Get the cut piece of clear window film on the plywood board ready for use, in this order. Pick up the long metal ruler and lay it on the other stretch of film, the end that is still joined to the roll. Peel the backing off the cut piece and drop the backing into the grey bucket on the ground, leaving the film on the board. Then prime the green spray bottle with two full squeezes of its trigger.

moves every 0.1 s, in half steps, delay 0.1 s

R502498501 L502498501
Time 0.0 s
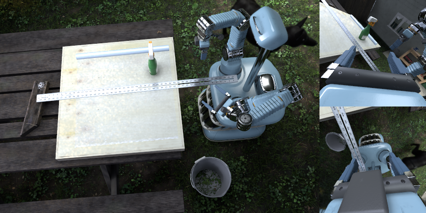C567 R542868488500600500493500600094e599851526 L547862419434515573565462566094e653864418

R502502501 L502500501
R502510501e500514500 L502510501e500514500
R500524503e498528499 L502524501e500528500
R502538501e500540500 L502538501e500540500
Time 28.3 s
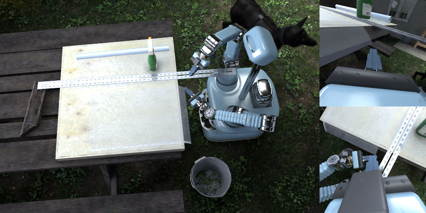C567 R525889459451577459436500577000e600889531 L516923457437507577577500563000e627900391

R483542483 L497446500508498507500
R489530488 L504452501506498505500
R494518492 L504466501505500504500
R497506497 L503480503
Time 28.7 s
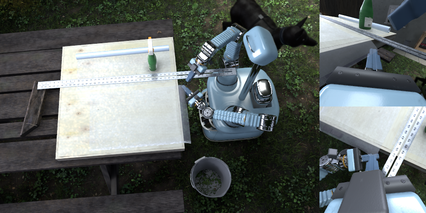C567 R522897456451577459436500577000e600889532 L515915457436502577577500564000e628900390

hold
R500498503
L502496501
hold
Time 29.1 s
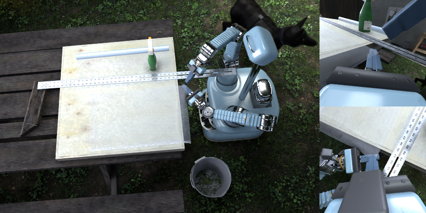C567 R521898456451577459436500577000e600889532 L515913457436501577577500564000e628900390

hold
R497502497 L500498503
R489510491 L497498503
R485522487 L497498503
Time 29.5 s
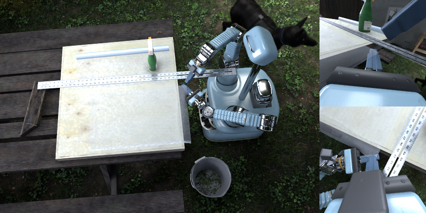C567 R520899455451577459436500577000e600889531 L515913457436501577577500564000e628900390

R485532484
R489536491
R497538497
R502536501
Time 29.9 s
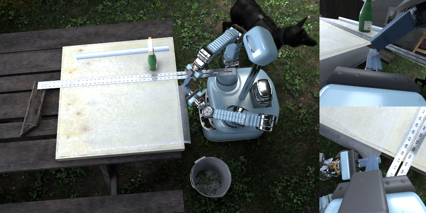C567 R517906452451577459436500577000e599889530 L514913458436501577577500564000e627900391

R503534503
R503538500e506500505
R500542497
R495540493
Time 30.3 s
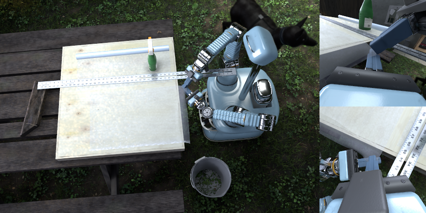C567 R517910452449575457436500577000e600889533 L514916457436502577577500564000e627900391

R489538491
R485534487
R481534486
R481532486
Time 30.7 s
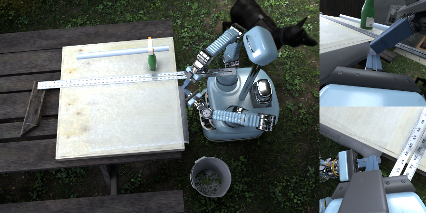C567 R516910451450575457436501577000e600889531 L513917456435503576576500565000e627899391

R481532486
R482532487
hold
hold
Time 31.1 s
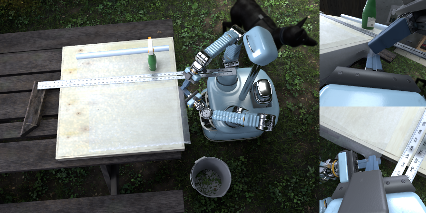C567 R515910450451576458436501577000e599889528 L513917456435503576576499565000e627899391

hold
R484532488
R482530487
R481530486
R483530486
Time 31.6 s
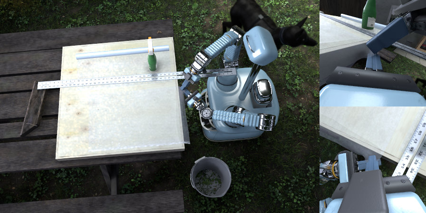C567 R514910450451576458436501577000e599889527 L513916456435503576576498565000e627899391

hold
R484530488
R485530490 L517470520
hold
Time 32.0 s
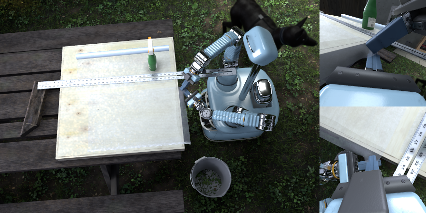C567 R514910449451577458436501577000e598889526 L512916455435503576576498565000e626899391

hold
R492530493
R498532499
R506532505
R511532509
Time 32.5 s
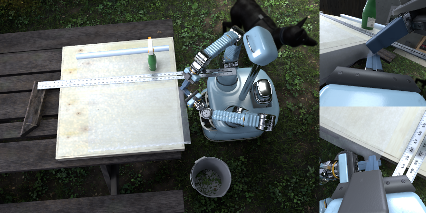C567 R515910450451576458436501577000e599889529 L513916456435503576576498565000e627899391

R516532512
R521534515
R524534515
R524534515
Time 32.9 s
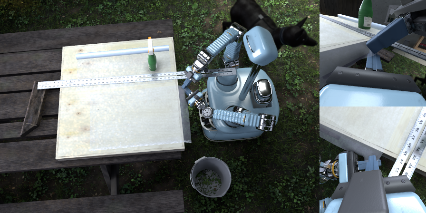C567 R517910452448574457436500577000e600889533 L515916458437502578578500563000e627900391

R524534515
R524534515
R524534515
R524534515
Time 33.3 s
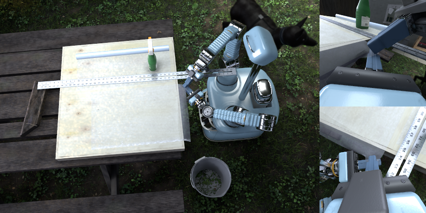C567 R518910454447572456436500577000e600889538 L516916460438503578578501562000e628900390

hold
hold
R516536509
hold
hold
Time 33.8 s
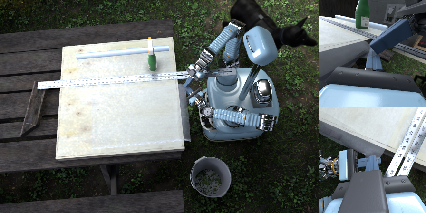C567 R519910454446572455436500577000e599889540 L516916460438503579579502562000e628900390

R509534505
R500534503
R493534499
R487534500
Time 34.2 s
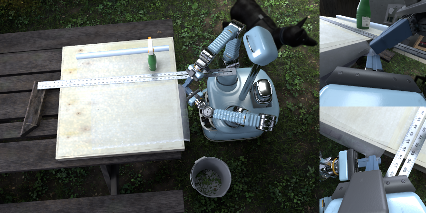C567 R518910454447572456436501577000e599889539 L515916459437503578578502563000e627900390

R483532504
R479532509
R478532513
R478532516
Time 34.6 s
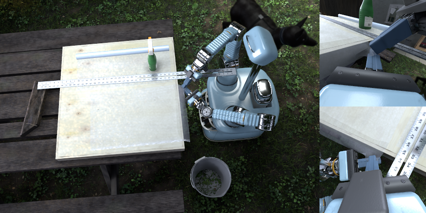C567 R516910453450574456435502576000e599889534 L513916458436503577577500564000e626899391

R476532519
R473530522
R473530522
R475530520
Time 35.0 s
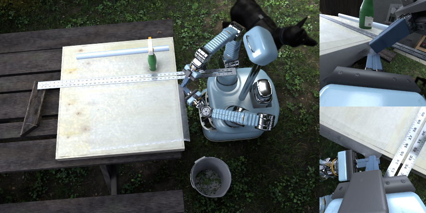C567 R514910455451575455435503576000e598889535 L513916459436504577577500564000e626899391

R477530517
hold
hold
hold
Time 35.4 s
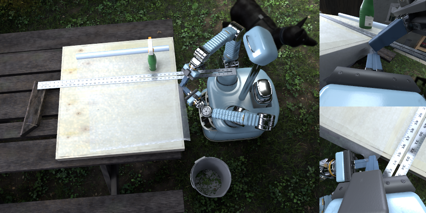C567 R513910455451575455435503576000e598889535 L513917459436505577577500564000e626899391

R483530504
R483530498e505498470
R482530490
R483528486
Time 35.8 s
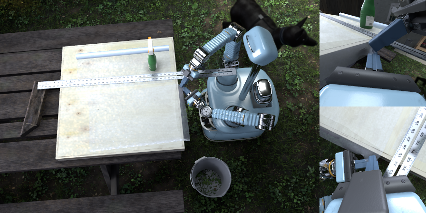C567 R513910454451576456435502576000e598888532 L512917457435505576576499565000e626899391

R482530482
R486530480
R497528482
R509526484
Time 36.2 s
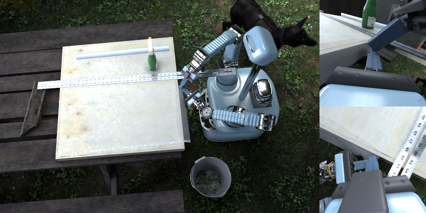C567 R513910452451576458436501577000e598888528 L513917456434504575575498566000e627899391

R516526485
R520528483
R523528480
R524528476
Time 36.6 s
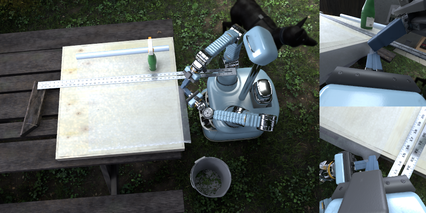C567 R515910452448575459437499578000e600888530 L515916456435503576576499565000e628900390

R523528473
R523528473 L497472519
hold
hold
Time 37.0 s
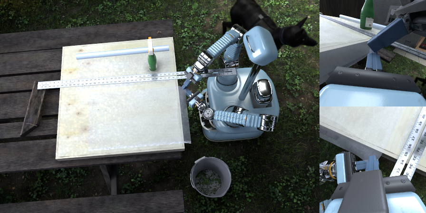C567 R516910451447575460438498578000e601888529 L515916455436502577577499564000e629900390

hold
R520532477
R521532476
R523534473
R522534471
